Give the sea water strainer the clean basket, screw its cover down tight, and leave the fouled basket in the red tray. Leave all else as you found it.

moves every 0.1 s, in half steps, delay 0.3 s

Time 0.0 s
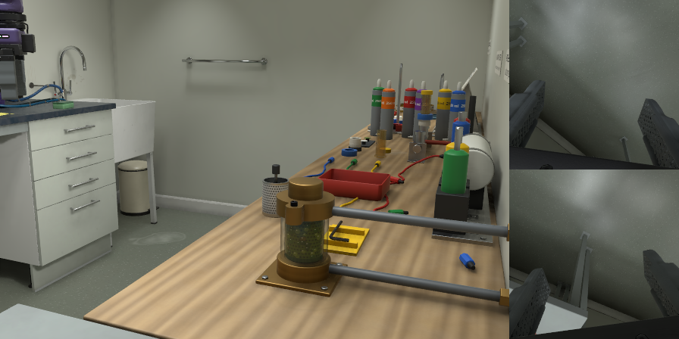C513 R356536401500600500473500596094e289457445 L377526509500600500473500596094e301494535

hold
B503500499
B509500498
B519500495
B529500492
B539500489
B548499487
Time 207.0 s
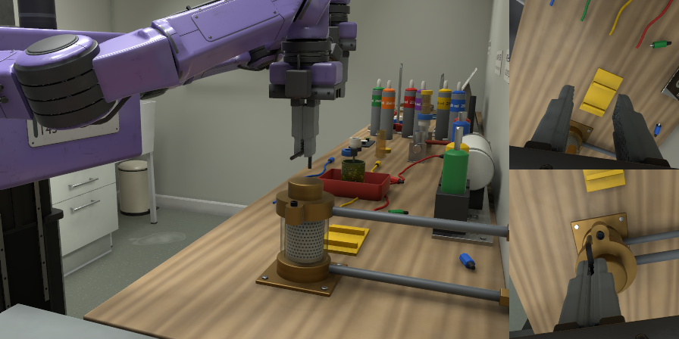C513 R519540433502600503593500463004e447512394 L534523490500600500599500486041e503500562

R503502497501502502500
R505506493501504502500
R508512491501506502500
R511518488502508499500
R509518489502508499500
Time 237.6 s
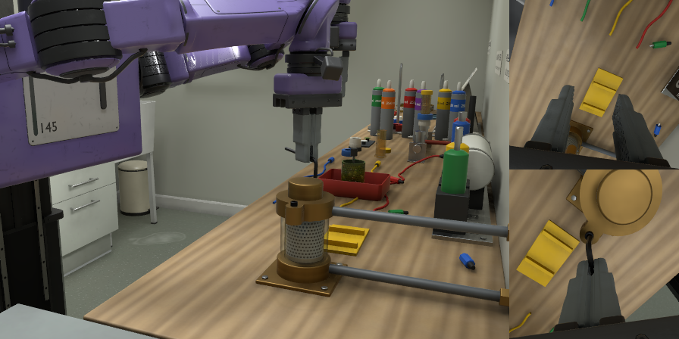C513 R520545443501600498416500445004e448499400 L534523490500600500599500486041e503499562

R500500463500334500500e496558483
R507500462500334500500e502554496
R515500466500340500500e504550510
R516502473500366500500
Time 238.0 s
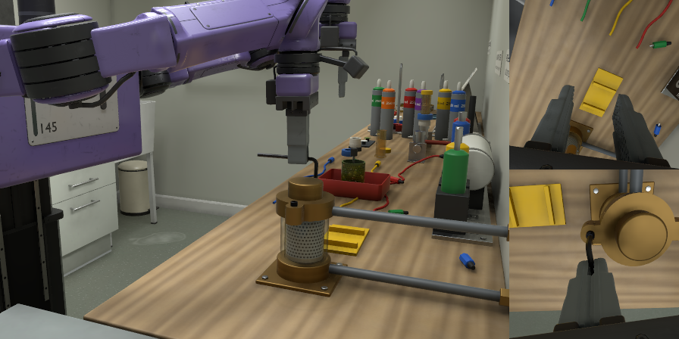C513 R517544438502600500486500401004e446506393 L534523490500600500599500486041e503499562

R514504480500398500500
R509506489500438500500
R505508496
R502508499500486500500
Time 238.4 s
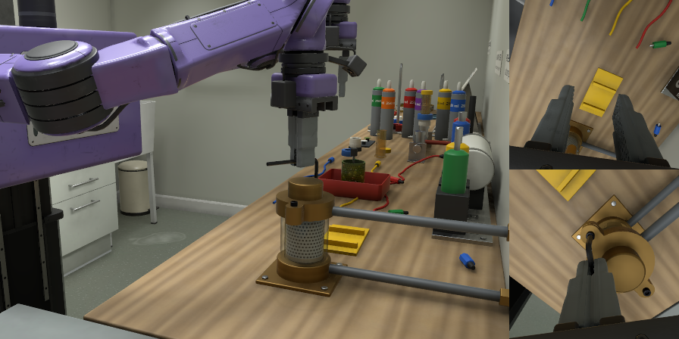C513 R518544433502600502563501423004e447514394 L534523490500600500599500486041e503499562

R500510500
R499508498
hold
hold
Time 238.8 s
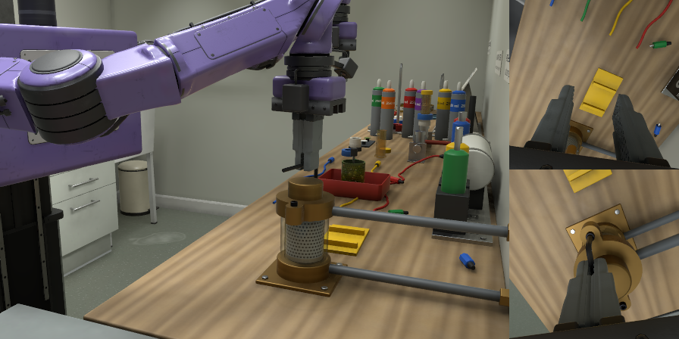C513 R519545432501600503582501442004e447516395 L534523490500600500599500486041e503499562

hold
R494500505500534500500
R486500512498570501500e495488488
R483500520498612501500e494474484
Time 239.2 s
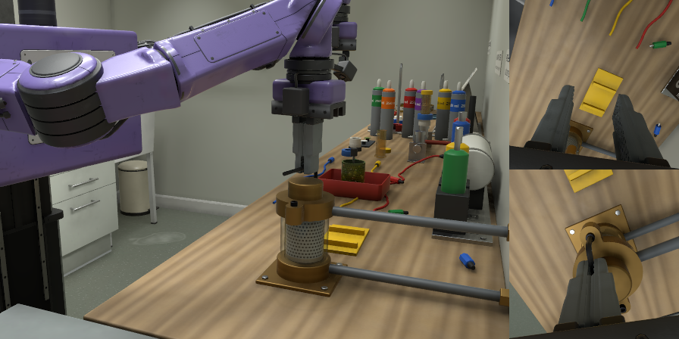C513 R519546432501600503582501443004e447517395 L534523490500600500599500486041e503499562

R482500529498638501500e496462490
R488500535500654500500e499452496
R493500538500662500500e498448504
R502502538500666500500e502446517
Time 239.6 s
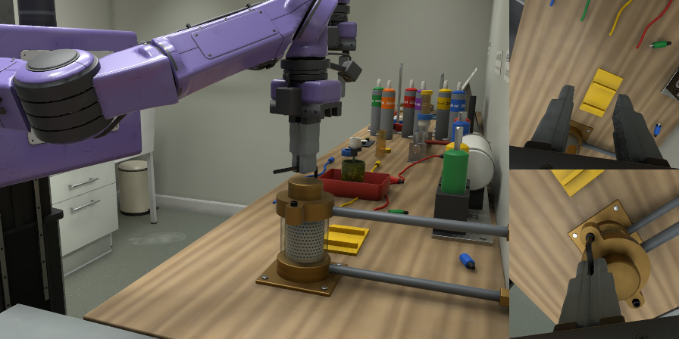C513 R518546433502600502564500424004e447515393 L534523490500600500599500486041e503499562

R509502537500666500500e508448530
R516502534500666500500e509450540
R523502530500666500500e509452550
R529502525502668499500e510458555
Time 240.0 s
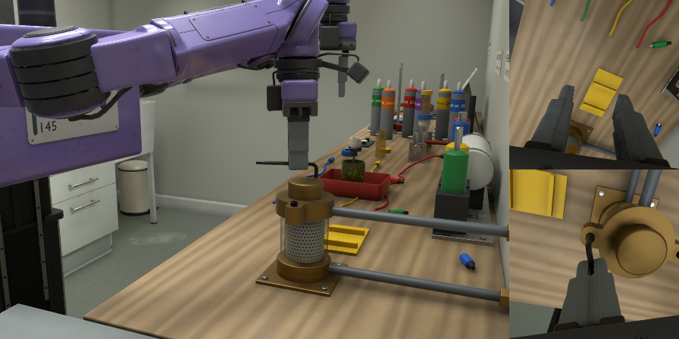C513 R517546438503600499489500401004e446508393 L534523490500600500599500486041e503499562

R534500518502668499500e511466562
R538500510502668499500e510474563
R538500501500666500500e511484567
R537500491499666498500e509490562
